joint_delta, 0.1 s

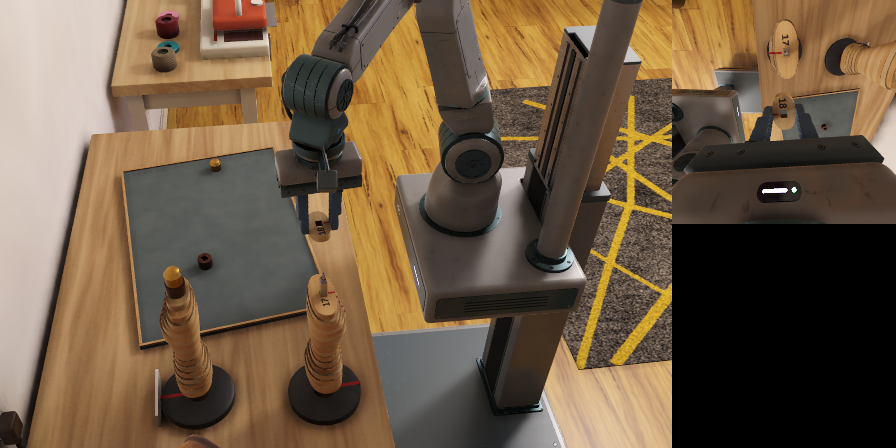R joints 9 14 63 95 -13 79 140, 374 304 316, 1 0 -100, 99 12 1, 32. Torso joints 497. Base. Camera 438 1070 1014, -9 -73 -67, -99 11 1

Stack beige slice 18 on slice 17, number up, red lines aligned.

R438551501458455520560496
